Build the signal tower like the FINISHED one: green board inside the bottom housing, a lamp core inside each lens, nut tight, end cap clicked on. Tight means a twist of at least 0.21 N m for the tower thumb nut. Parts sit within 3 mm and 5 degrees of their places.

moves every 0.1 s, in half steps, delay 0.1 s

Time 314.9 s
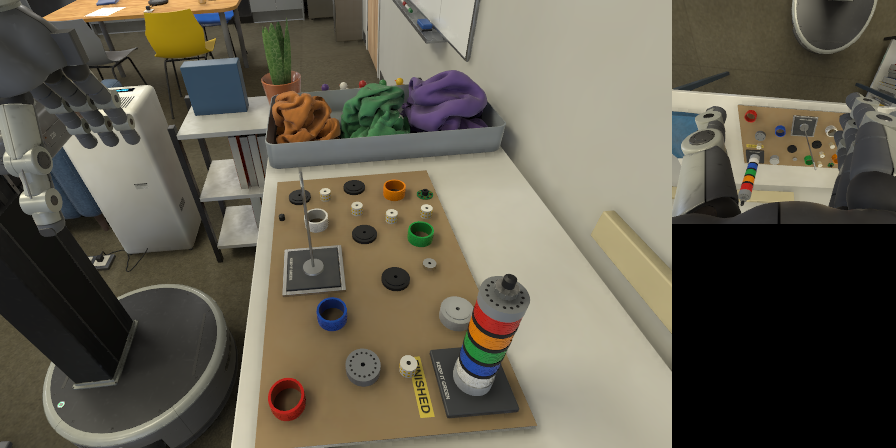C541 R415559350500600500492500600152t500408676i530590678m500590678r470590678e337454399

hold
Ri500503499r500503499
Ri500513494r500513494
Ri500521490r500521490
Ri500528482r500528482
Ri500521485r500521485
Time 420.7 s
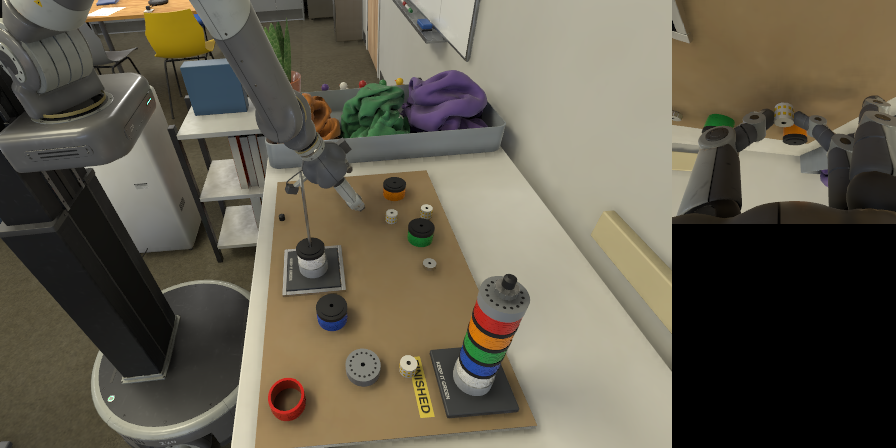C541 R498634430548587515470500595022t500476675i530608670m500522677r470603673e428482398

R471408457502522499500r500496502
R480406458501524502500r500495502
R486404458501524502500
R485404456502524499500
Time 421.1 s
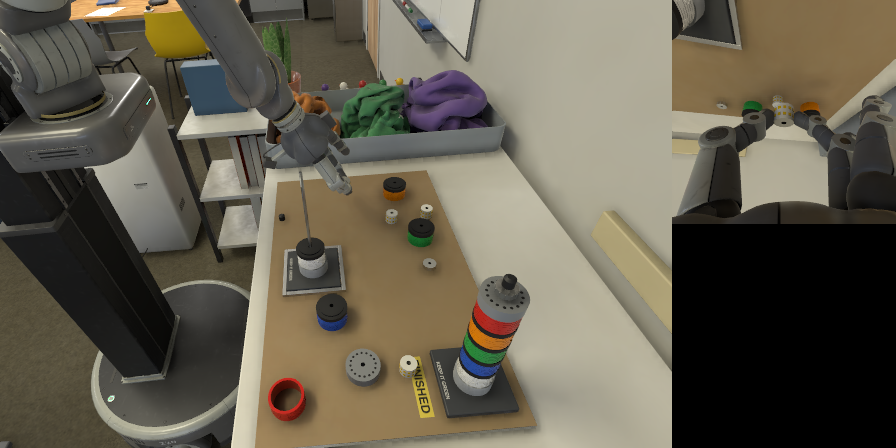C541 R493613420550586508487499599022t500476675i530608670m500522677r470597675e410465405

R481408449502524499500r500498501
R475414445503524501500
R470418442501522502500
R467422437500520500500
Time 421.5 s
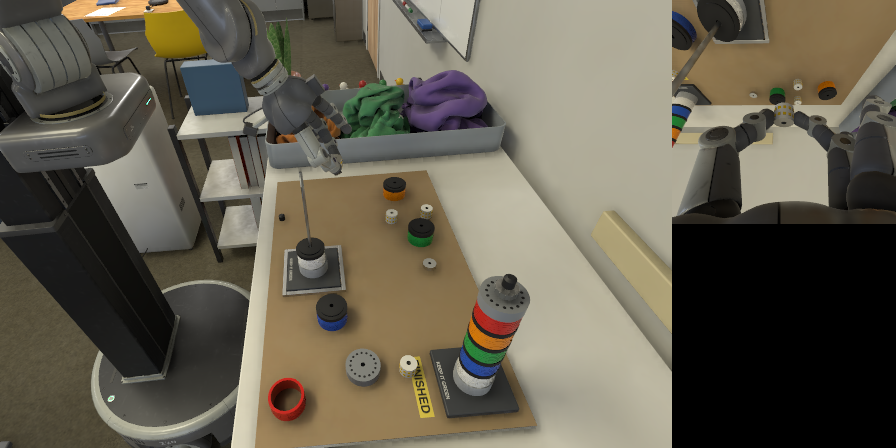C541 R488593408551586500505497600022t500476675i530608670m500522677r470595676e390455414

R461428433500520500500
R458442430503522501500
R459460434503524501500
R467488446501520502500
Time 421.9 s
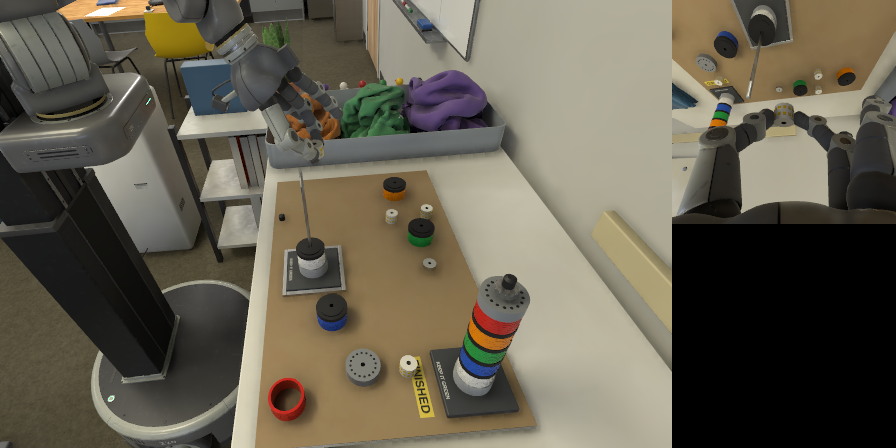C541 R480580395550586493519496598022t500476675i530608670m500522677r470595676e378451420

R477510461500512500500
R489514478
hold
hold
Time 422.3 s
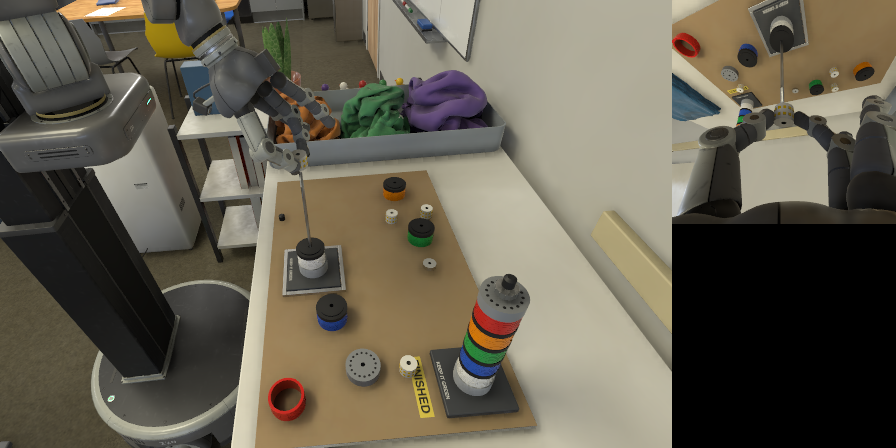C541 R475580386549586489529496596022t500476675i530608670m500522677r470595676e376451421

hold
hold
R501506497
R502510499
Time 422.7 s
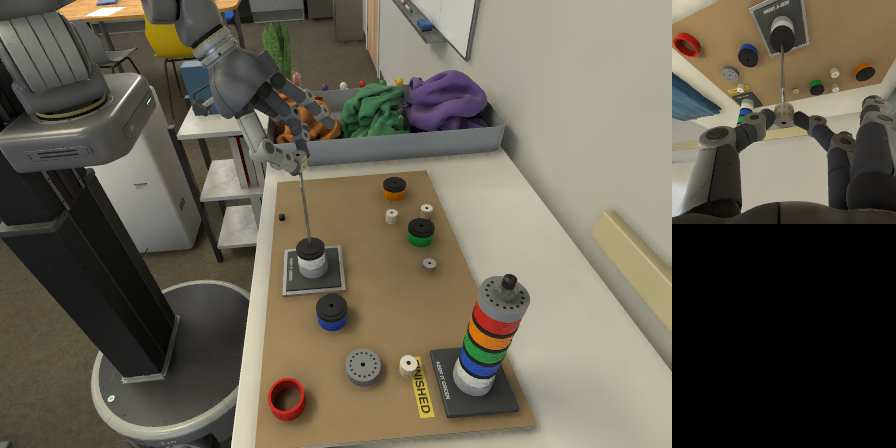C541 R475580386549586489529496596022t500476675i530608670m500522677r470595676e376451421

R500510500
R500508500
R500510500
R500510500
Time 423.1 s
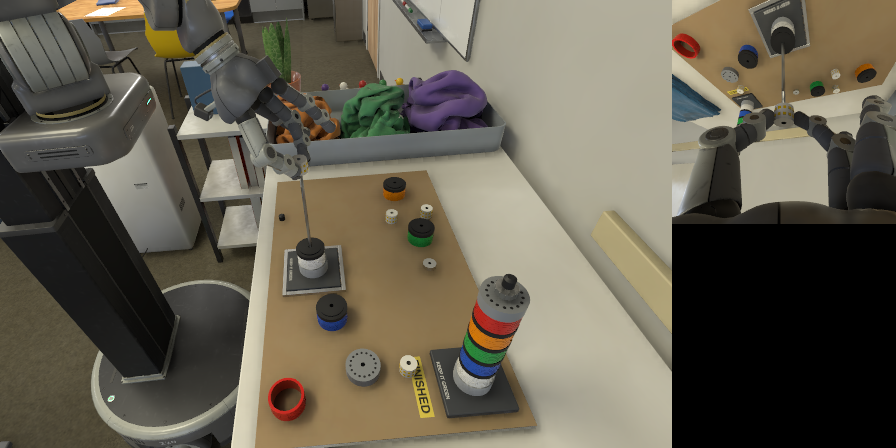C541 R475582386549586489529496596022t500476675i530608670m500522677r470595676e378451419

R500506500
hold
hold
R499518498
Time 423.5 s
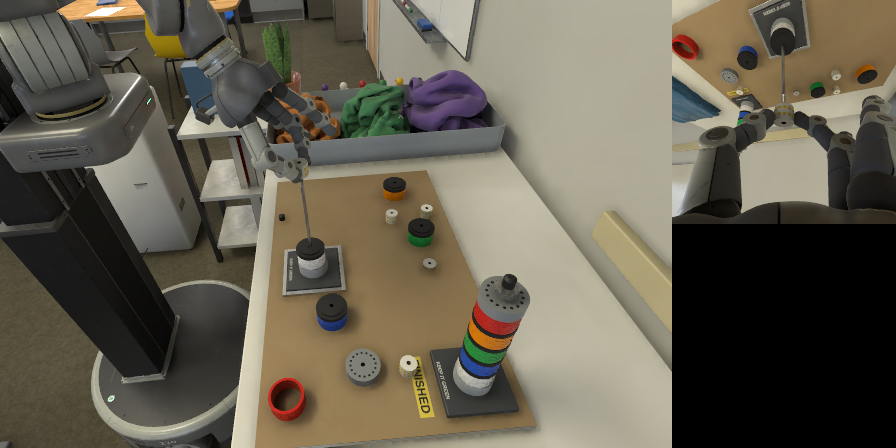C541 R475583386549586489529496596022t500476675i530608670m500522677r470595676e378451418

R499534498
R500546500498500501500
R500552500496500501500
R501568504494500502500
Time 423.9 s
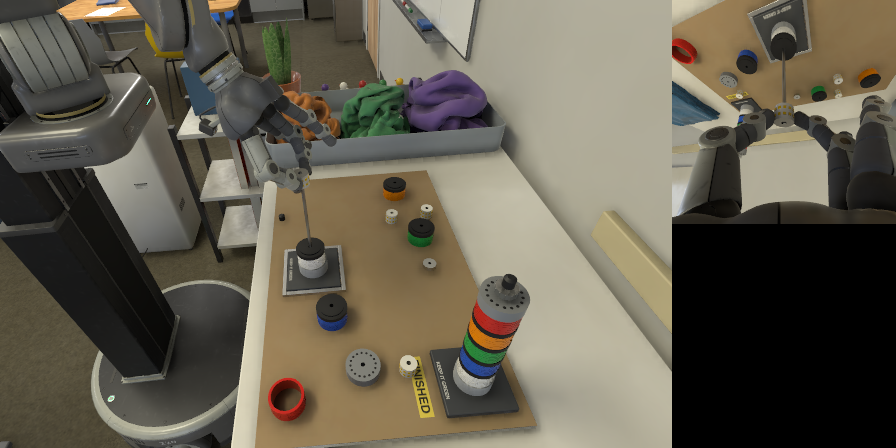C541 R475591386549586488529497596022t500476675i530608670m500522677r470595676e385454412

R501584504494500502500e569532454
R501594502496500501500e571544434
R498596501e571554422
R500590500e565558424
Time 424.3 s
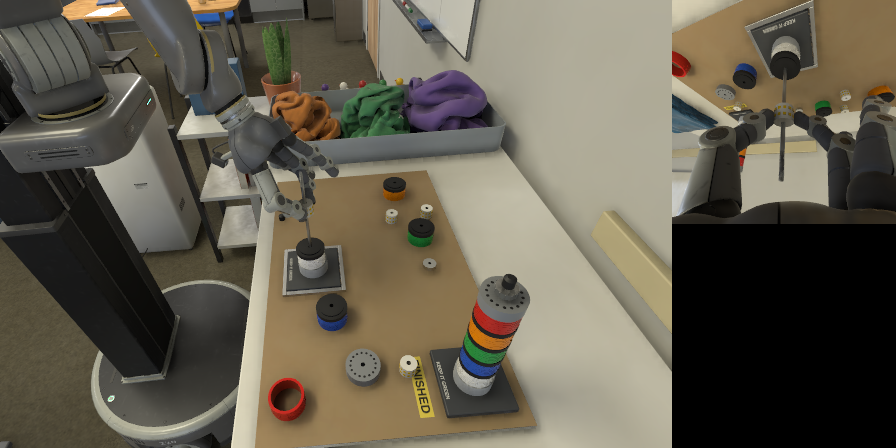C541 R476607386548587485529500596022t500476675i530608670m500522677r470595676e397460403

R500580500t500510497m500485495e556558433
R498558501t500503499m500495499e539546453
R499532503t500499500m500501500e523528473
R498514501t500498500m500502500e509512491
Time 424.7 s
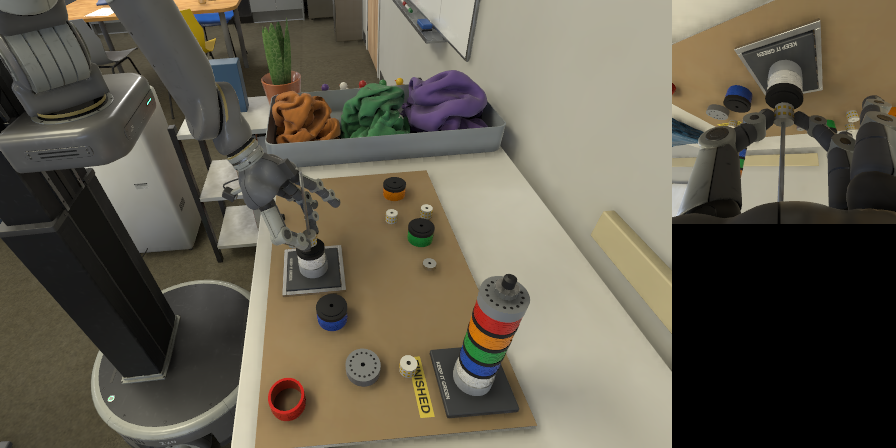C541 R476625386548587485529500596024t500476676i530608670m500522678r470595676e410473388

R500504500t500497500m500503500e503504497
Rt500496500m500504500
Rt500496500
Ri500505497r500509496
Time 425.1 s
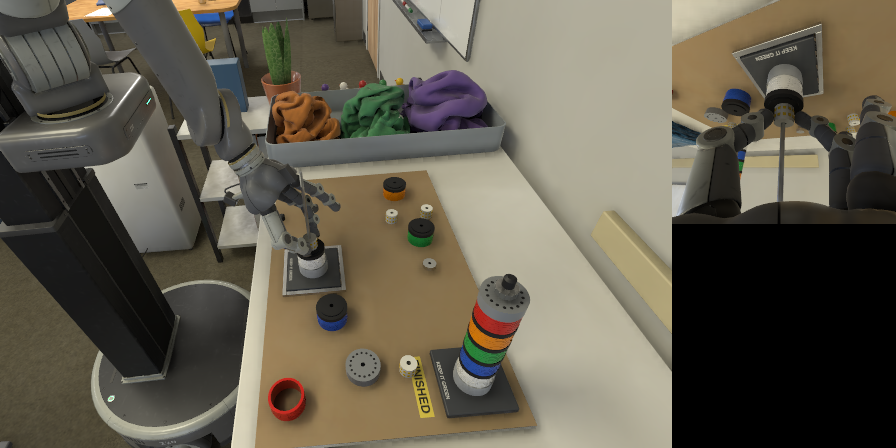C541 R476626386548587485529500596029t500473676i530608670m500525678r470595676e411473388

R496498501i500509494r500517491
R481490506t500499500i500512491m500501500r500517490
R470476512t500495500m500505500r500516490
R484452516502504506500t500487500i500508493m500513500r500514490
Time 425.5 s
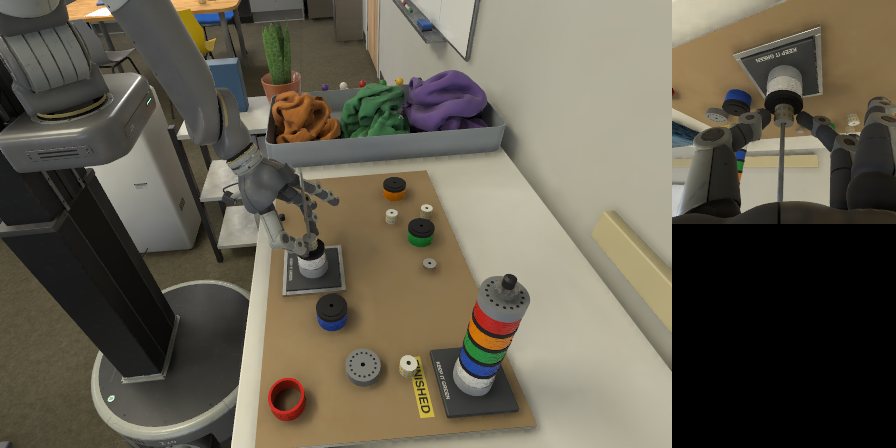C541 R473625387548587485529500596034t500470676i530617664m500528678r470610668e408471389

R507438515503508509500t500484500i500506495m500516500r500512491
R518450509504508507500e479462570
R516470503504506505500i500503497r500504496e489482542
R513478496504504505500r500503497
